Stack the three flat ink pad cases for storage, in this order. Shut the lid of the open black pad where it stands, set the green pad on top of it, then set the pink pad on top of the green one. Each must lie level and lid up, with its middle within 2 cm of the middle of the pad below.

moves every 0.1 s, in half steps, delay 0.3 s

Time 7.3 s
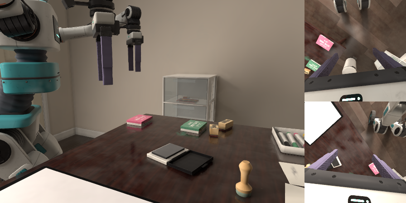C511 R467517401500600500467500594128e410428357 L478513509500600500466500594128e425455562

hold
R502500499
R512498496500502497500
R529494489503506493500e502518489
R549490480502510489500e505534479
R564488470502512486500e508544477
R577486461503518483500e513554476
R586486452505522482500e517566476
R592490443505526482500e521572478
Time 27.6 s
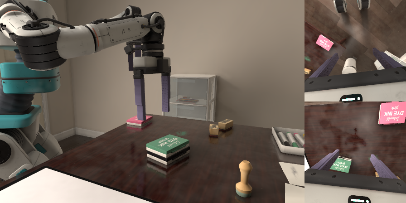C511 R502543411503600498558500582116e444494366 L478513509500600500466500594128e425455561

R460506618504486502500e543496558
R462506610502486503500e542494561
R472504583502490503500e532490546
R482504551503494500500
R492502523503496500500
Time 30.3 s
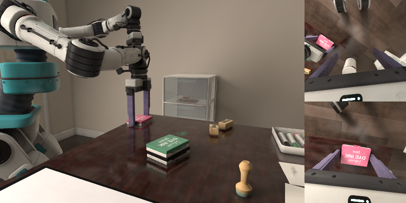C511 R488562458500600500543500590111e458500388 L478513509500600500466500594128e425455562

R500498500
R500484500
R500466500
R502442496
R504426488500502500500
R513434459500506500500e500462473
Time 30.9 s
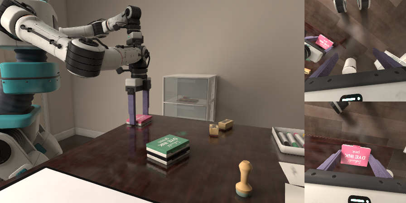C511 R488561458500600500543500590097e459499388 L478513509500600500466500594128e425455562

R521452429498510501500
R530472406500512503500
R535488393500512500500
R538496383500514500500
R538498380500516500500
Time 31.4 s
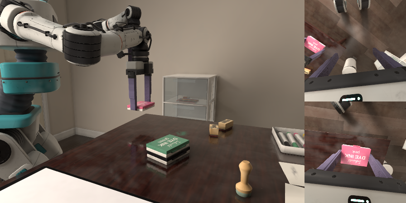C511 R490545449500600500546500589097e458491382 L478513509500600500466500594128e425455562

R538500380497516500500
R538500383497516500500
R538500383499516498500
R536502384499514498500
R533510394499510498500
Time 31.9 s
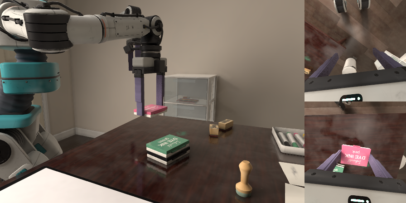C511 R501543417500600500558500581097e447485365 L478513509500600500466500594128e425455562

R530518411499508498500
R520520435
R512516462
R506508484
hold
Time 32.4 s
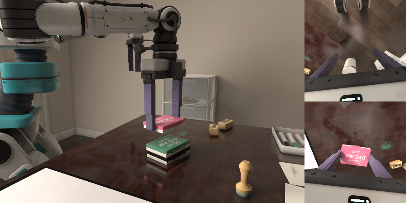C511 R510545387500600501567500574097e441481359 L478513509500600500466500594128e425455562

hold
R500500500
hold
R500506503
R500514503
R500520503
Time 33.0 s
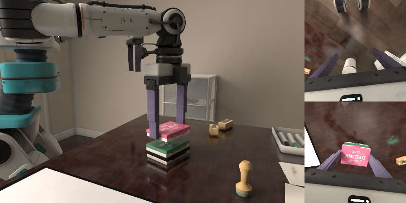C511 R512547382500600500568500574097e440482359 L478513509500600500466500594128e425455562

R500524503e504502502
R500520503e503496500
R500512500500500500500e500500500
R500506500500500500516e501504502
Re500498500
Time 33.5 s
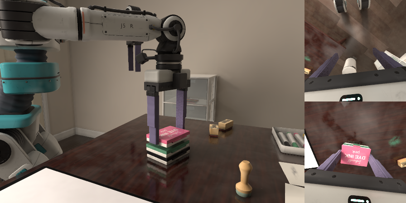C511 R512552382500600500568500574097e440482359 L478513509500600500466500594128e425455562

hold
hold
hold
hold
hold
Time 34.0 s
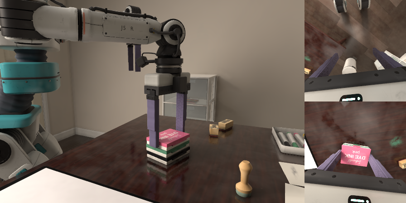C511 R512554382500600500568500574113e440482359 L478513509500600500466500594128e425455562

hold
R499488498
R500472500
R498450504
R492434506
R483428514
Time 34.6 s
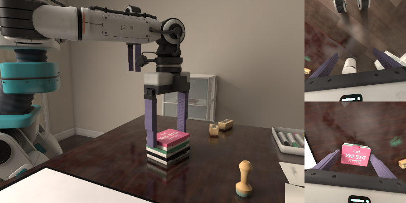C511 R512552382500600500568500574113e440482359 L478513509500600500466500594128e425455562

R478432520
R479448519
R485466513
R490484507
R497496502
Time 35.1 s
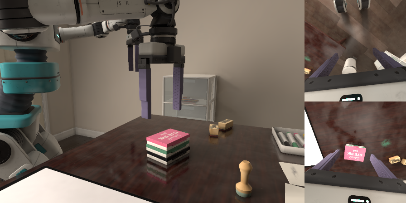C511 R508534386501600500568500574113e439478358 L478513509500600500466500594128e425455562

hold
hold
hold
hold
hold
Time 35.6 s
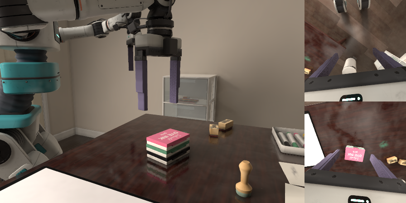C511 R506531387500600500568500574113e439477357 L478513509500600500466500594128e425455562

hold
hold
hold
hold
hold
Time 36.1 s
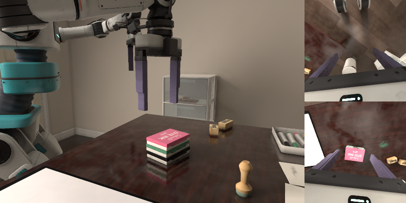C511 R506531387500600500568500574113e439477357 L478513509500600500466500594128e425455562

hold
hold
hold
hold
hold
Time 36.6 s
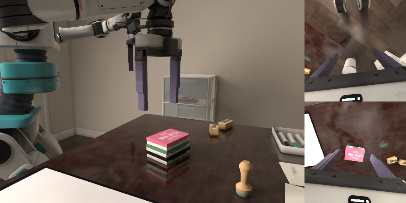C511 R506531387500600500568500574113e439477357 L478513509500600500466500594128e425455562

done
